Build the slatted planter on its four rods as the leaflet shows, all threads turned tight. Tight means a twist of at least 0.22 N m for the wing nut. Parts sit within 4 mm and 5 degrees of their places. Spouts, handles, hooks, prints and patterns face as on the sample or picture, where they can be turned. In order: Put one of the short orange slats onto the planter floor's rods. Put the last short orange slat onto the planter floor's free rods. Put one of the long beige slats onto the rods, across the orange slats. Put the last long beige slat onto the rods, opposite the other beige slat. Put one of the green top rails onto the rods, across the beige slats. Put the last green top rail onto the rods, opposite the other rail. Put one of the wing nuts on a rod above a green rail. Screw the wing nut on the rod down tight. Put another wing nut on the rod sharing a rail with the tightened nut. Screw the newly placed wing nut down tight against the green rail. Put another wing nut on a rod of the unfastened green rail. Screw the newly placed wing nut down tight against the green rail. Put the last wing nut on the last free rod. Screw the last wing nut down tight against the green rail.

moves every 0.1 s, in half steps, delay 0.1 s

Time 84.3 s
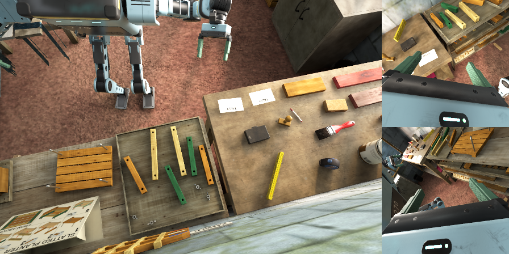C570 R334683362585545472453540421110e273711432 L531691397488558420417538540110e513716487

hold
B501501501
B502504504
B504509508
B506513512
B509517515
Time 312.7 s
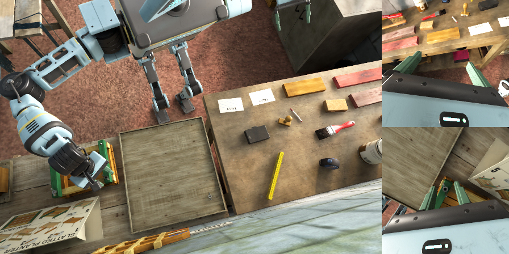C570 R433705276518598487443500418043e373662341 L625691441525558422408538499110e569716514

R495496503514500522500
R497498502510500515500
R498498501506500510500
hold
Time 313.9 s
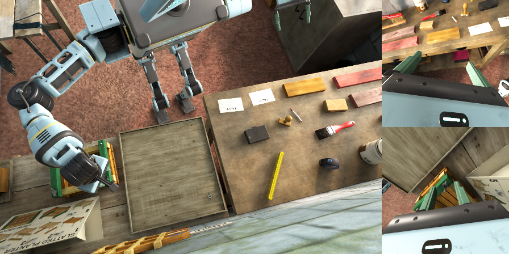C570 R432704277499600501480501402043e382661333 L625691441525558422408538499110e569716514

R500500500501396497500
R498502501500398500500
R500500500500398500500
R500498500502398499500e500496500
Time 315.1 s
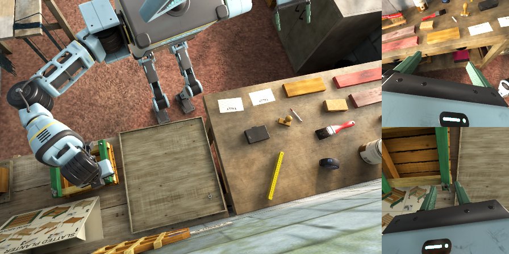C570 R432704277499600501588501547043e382661333 L625691441525558422408538499110e569716514

R500500500
R500500500500500500460
R500500500500500500460
R500500500500500500460
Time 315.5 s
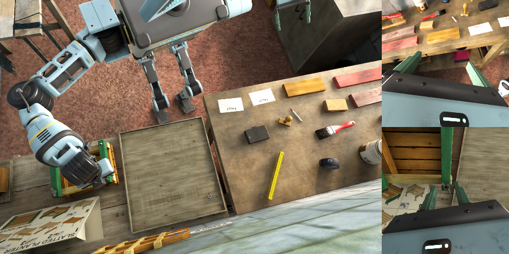C570 R432704277499600500587501550035e382661333 L625691441525558422408538499110e569716514

R500500500500500500472
hold
hold
R500500500500508500500
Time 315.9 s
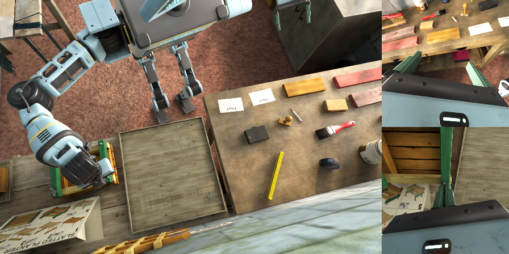C570 R433704277499600500586501550003e382661333 L625691441525558422408538499110e569716514

R500500500500546500500
R500500500500586500500
R498500501498606501500e498496501
R498500501499610503500
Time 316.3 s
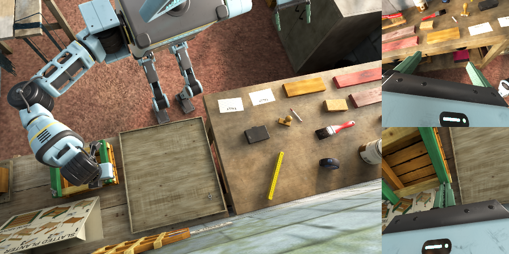C570 R433704277499600501600501509002e382661333 L625691441525558422408538499110e569716514

R498500501499610503500
R497500499499610503500
R497500499499610503500e498494501
R497500499498610504500
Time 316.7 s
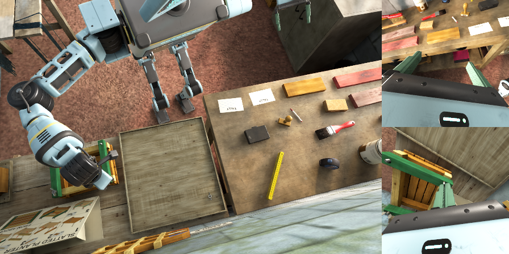C570 R433704277500600501574501433002e382661333 L625691441525558422408538499110e569716514

R497500499498610504500
R498500501499610506500
R498500501499610506500
R497500502500610504500
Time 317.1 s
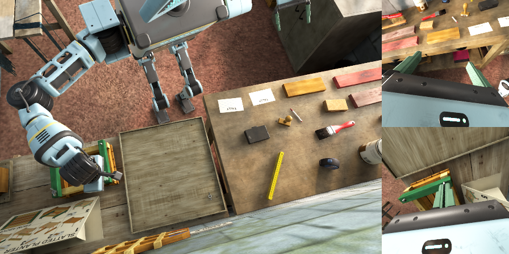C570 R433704277501600501502501400003e381661333 L625691441525558422408538499110e569716514

R497500502502610506500e502496499
R497500502502608506500
R497500502502610506500
R497500502503610505500
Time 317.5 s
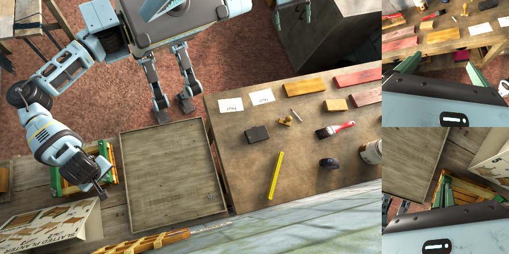C570 R433704277501600500428501430002e381660334 L625691441525558422408538499110e569716514

R498500501505610504500e503496498
R499500503504610502500
R499500503504610502500
R499500503504610502500
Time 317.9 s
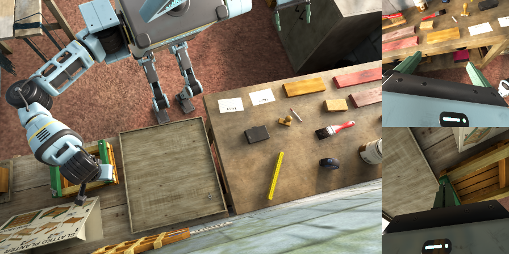C570 R433705277500600499400500505002e381660334 L625691441525558422408538499110e569716514

R498500501504610502500
R498500501503610501500e502496499
R500500500502610499500
R500500500500610500500
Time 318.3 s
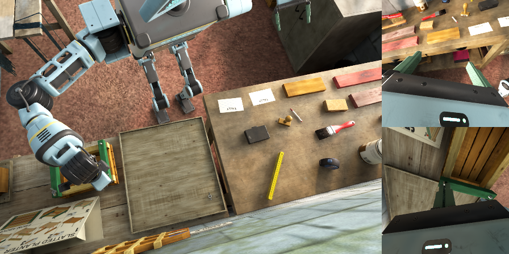C570 R432705277499600500436500577002e381660333 L625691441525558422408538499110e569716514

R500500500500610500500
R500500500500610500500e498498501
R500500500500608500500
R500500500499602503500
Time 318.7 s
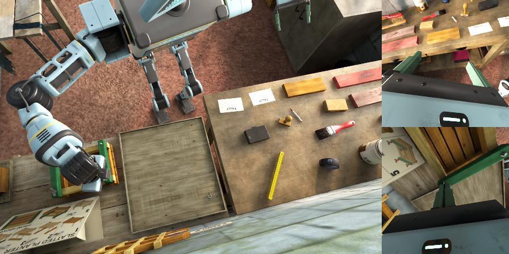C570 R432705277499600500513500599002e381660333 L625691441525558422408538499110e569716514

R500500500499566503500
R500500500501522502540
R500500500501504502540
R500500500500500500534
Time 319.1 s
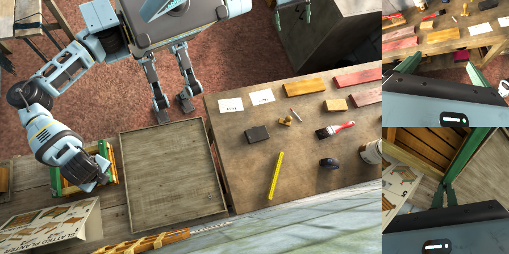C570 R432705277500600501550500587016e381660333 L625691441525558422408538499110e569716514

hold
hold
hold
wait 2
R500500500500454500500
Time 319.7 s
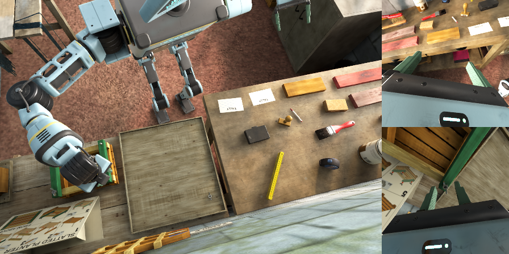C570 R432705277500600501550500587043e381661333 L625691441525558422408538499110e569716514

R500500500500406500500e498492501
R502500499500390500500
R502498499502390499500
R500500500502388499500
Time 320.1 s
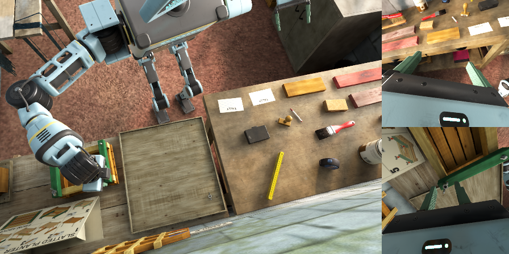C570 R433704277499600500488500599043e381660333 L625691441525558422408538499110e569716514

R500500500501388497500
R500502500499388498500
R500502500500388500500
R500500500500388500500e500496500
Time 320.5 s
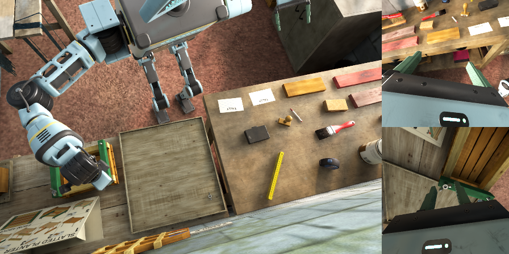C570 R433705277500600500418500557043e381661333 L625691441525558422408538499110e569716514

R500500500502388499500
R500498500502388499500
R500500500502388499500
R500500500501388497500e498498501
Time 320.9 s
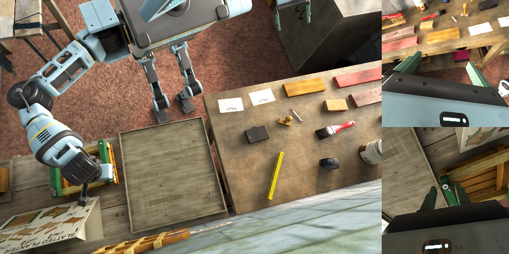C570 R433704277499600501403500477043e381660333 L625691441525558422408538499110e569716514

R500500500501390497500
R500500500499390498500
R502500499500388500500
R500500500502388499500e500494500
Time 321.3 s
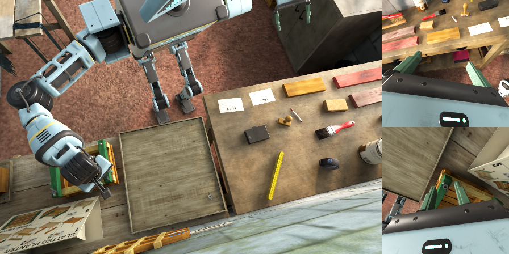C570 R433705277500600501451500413043e381661333 L625691441525558422408538499110e569716514

R500500500502390499500
R500500500501390497500
R500500500502388499500
R500500500500388500500
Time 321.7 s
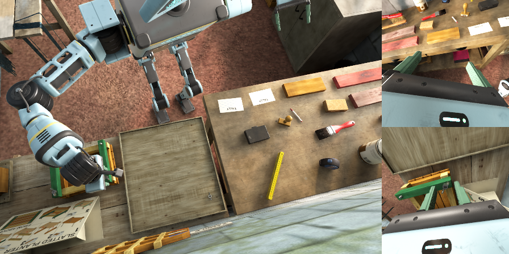C570 R433705277500600501532501405043e382660333 L625691441525558422408538499110e569716514

R502500499500388500500
R500500500502388499500
R500500500502390499500e500496500
R500500500501388497500
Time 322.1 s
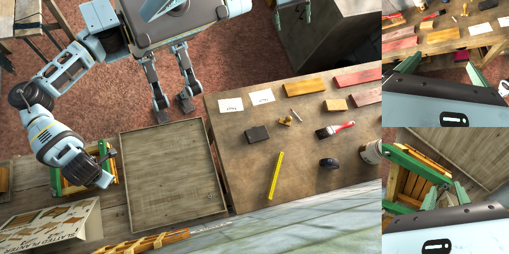C570 R433705277499600501592501460043e382661333 L625691441525558422408538499110e569716514

R500500500501388497500
R500500500502388499500
R500500500500396500500
R500500500500434500500e498492501
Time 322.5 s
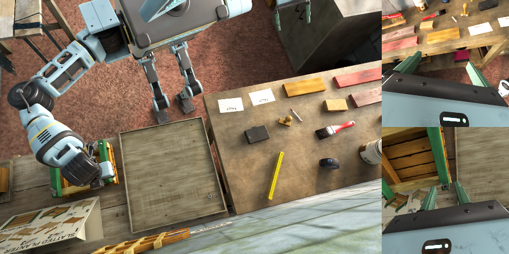C570 R433705277499600501591500541043e382661333 L625691441525558422408538499110e569716514

hold
R499500498500496500500
R500500500500500500460
R500500500500500500460
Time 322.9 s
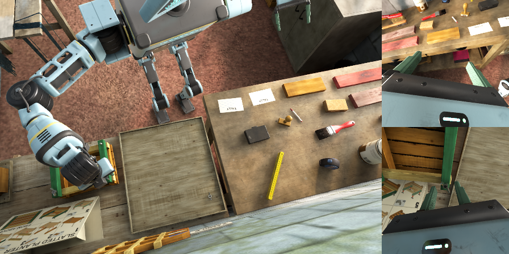C570 R433705277499600501582500558043e382660333 L625691441525558422408538499110e569716514

R500500500500500500462
hold
hold
hold
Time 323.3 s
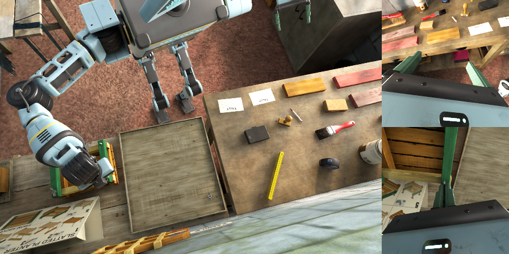C570 R433705277499600501582500558003e382660333 L625691441525558422408538499110e569716514

R500500500500508500500
R500500500500546500500
R500500500498588501500
R500500500498608501500
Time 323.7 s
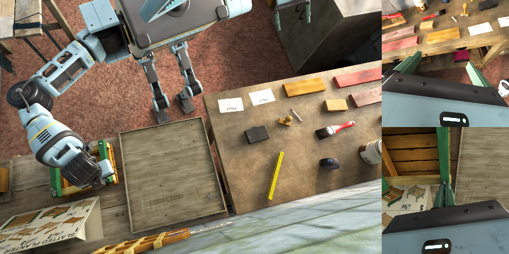C570 R433705277499600501593500537002e382660333 L625691441525558422408538499110e569716514

R500500500498612501500
R500500500498612501500
R503500501499610503500e500494500
R503500501499610503500
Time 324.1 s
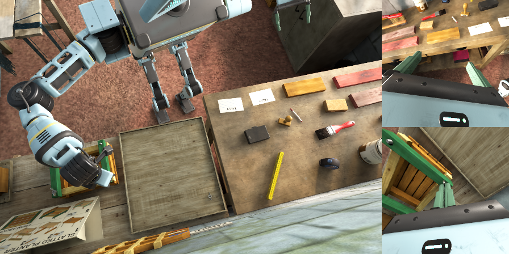C570 R432705277500600501590501456002e382661333 L625691441525558422408538499110e569716514

R503500501499610503500
R500500500498612504500
R500500500498612504500
R500500500498612504500
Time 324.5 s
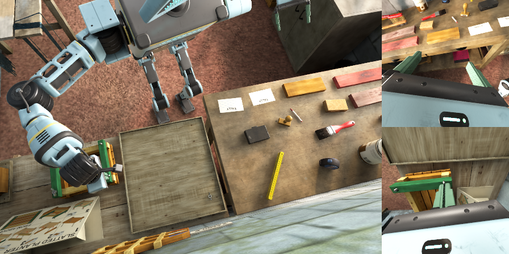C570 R433705277501600502528502404002e382660333 L625691441525558422408538499110e569716514

R502500499499612506500e502496499
R502500499499612506500
R500500500500612504500
R500500500500610504500
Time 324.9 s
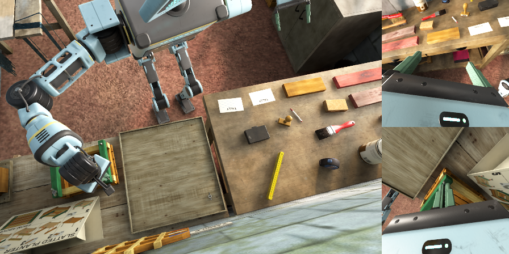C570 R433705277501600500448501415002e381660334 L625691441525558422408538499110e569716514

R499500498503612505500e503496498
R499500498502612503500
R498500501502612503500
R498500501504610502500
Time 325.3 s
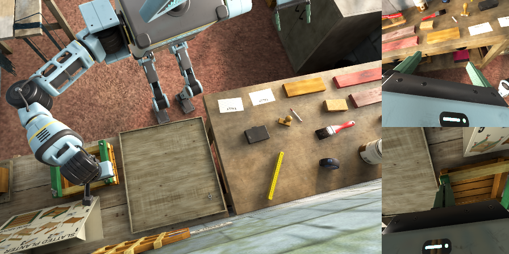C570 R433705277501600499402501481002e381660334 L625691441525558422408538499110e569716514

R498500501504612502500
R497500502504612502500e502496499
R497500502503612501500
R497500502503612501500
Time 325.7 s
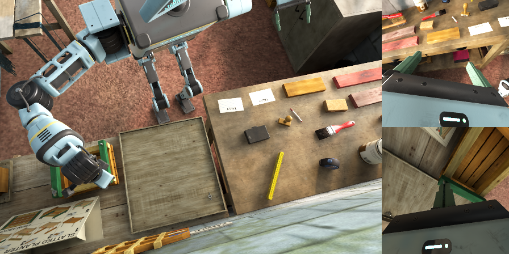C570 R433705277500600499420500560002e381660333 L625691441525558422408538499110e569716514

R497500499501612502500
R497500499501610502500e500494500
R497500499500612500500
R497500502501612502500
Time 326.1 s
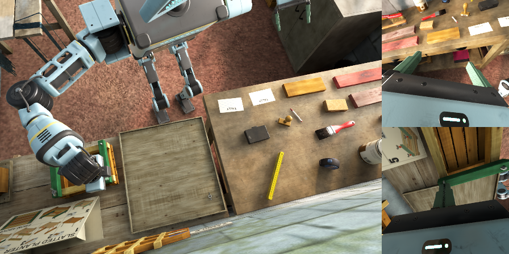C570 R433705277499600500491500600002e381660333 L625691441525558422408538499110e569716514

R497500502501604502500
R497500502501566502500
R498500501501524502540
R498500501501504502540
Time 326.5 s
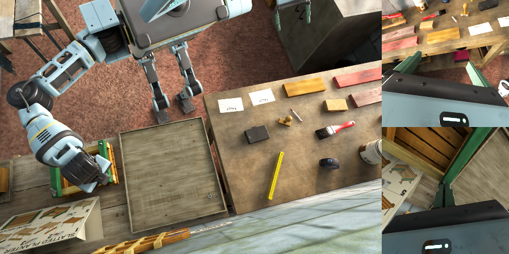C570 R433705277500600500549500587002e381660333 L625691441525558422408538499110e569716514

R498500501501498502539
R500500500500498500500
hold
hold
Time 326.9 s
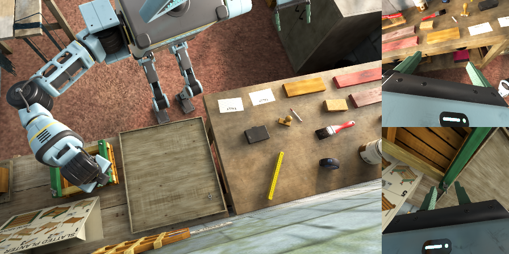C570 R432705277499600501549500587044e381660333 L625691441525558422408538499110e569716514

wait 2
R500500500500454500500
R500500500500408500500
R500500500500390500500e500498500
R500500500502388499500
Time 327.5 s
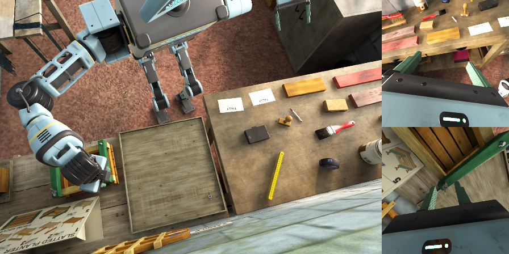C570 R432705277499600500508500600044e381661333 L625691441525558422408538499110e569716514

R500500500502388499500
R500500500501388497500e497494502
R500500500501388497500
R500500500500388500500
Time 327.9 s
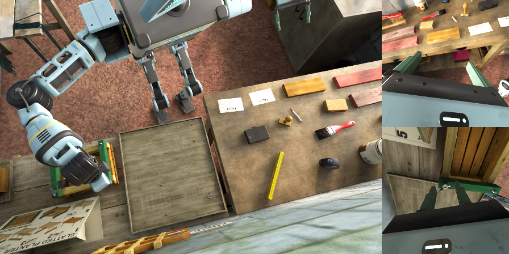C570 R432705277500600501431499573044e381660333 L625691441525558422408538499110e569716514

R502500499500388500500
R502500499501388497500
R500500500501390497500
R498500501500388500500
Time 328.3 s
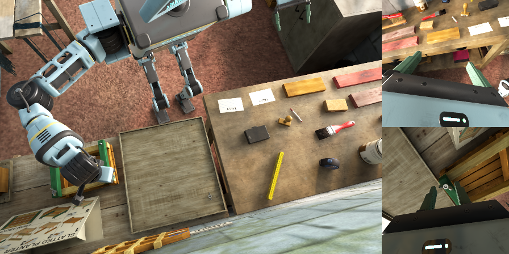C570 R433705277500600501400500498044e381660333 L625691441525558422408538499110e569716514

R500500500500388500500e500494500
R500500500502390499500
R500500500502390499500
R500502500502388499500
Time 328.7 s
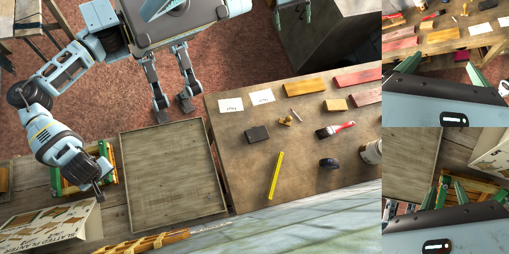C570 R433705277500600501434500425044e381660333 L625691441525558422408538499110e569716514

R502500499501388497500
R500498500501388497500
R500500500500388500500e500496500
R500500500500390500500
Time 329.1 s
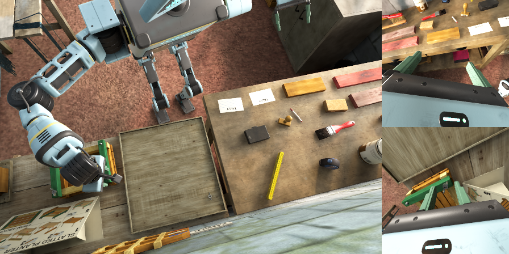C570 R433705277500600501512501401044e382661333 L625691441525558422408538499110e569716514

R500500500502390499500
R500500500502388499500
R500500500502388499500
R500500500502388499500e500496500
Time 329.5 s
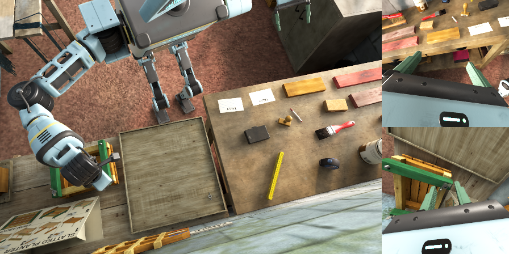C570 R433705277499600501581501442044e382661333 L625691441525558422408538499110e569716514

R500500500501388497500
R500500500501388497500
R500500500500388500500
R500500500500396500500
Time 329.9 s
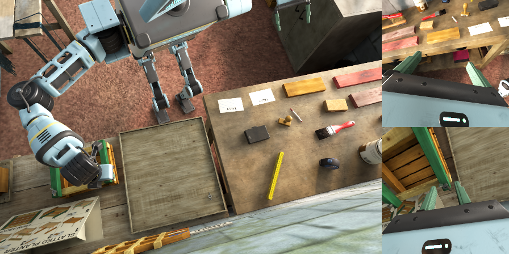C570 R433705277499600501598500522044e382661333 L625691441525558422408538499110e569716514

R500500500500436500500
R500500500500478500500
hold
R502500499500500500460
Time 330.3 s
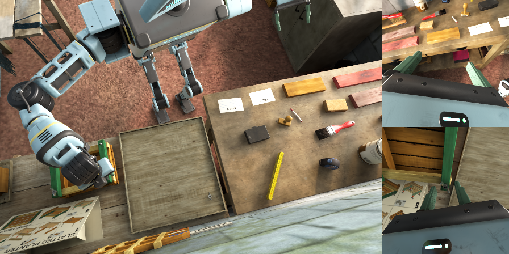C570 R433705277499600500582501558044e382661333 L625691441525558422408538499110e569716514

R500500500500500500460
R500500500500500500460
R500500500500500500470
hold
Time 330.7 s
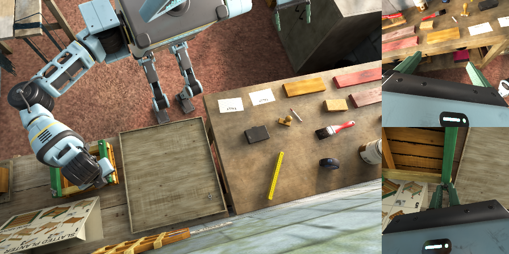C570 R433705277499600500582501558009e382661333 L625691441525558422408538499110e569716514

hold
R500500500500508500500e498490501
R500500500500546500500
R500500500500588500500
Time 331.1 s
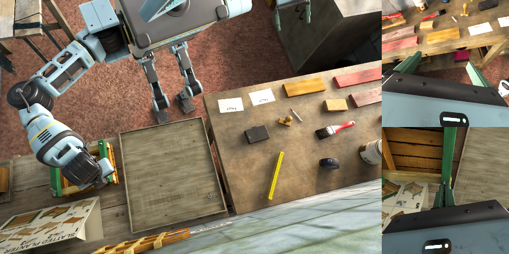C570 R433705277499600500585501552003e382660333 L625691441525558422408538499110e569716514

R500500500500608500500
R500500500498612501500
R500500500498610501500
R500500500499612503500
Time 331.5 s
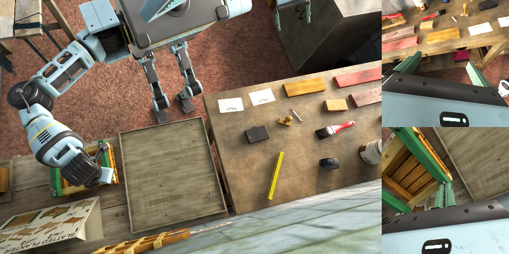C570 R433705277500600501597501476002e382661333 L625691441525558422408538499110e569716514

R500500500499612503500e500494500
R500500500499612503500
R500500500498612504500
R500500500498612504500
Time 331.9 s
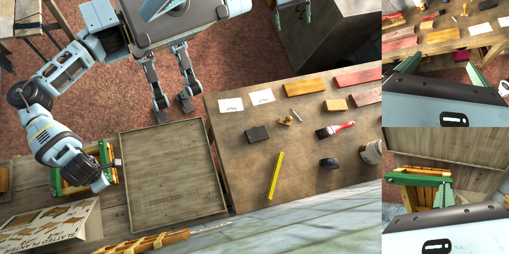C570 R432705277500600502548501412003e382660333 L625691441525558422408538499110e569716514

R500500500498612504500
R500500500499612506500e500496500
R500500500500612504500
R500500500500610504500
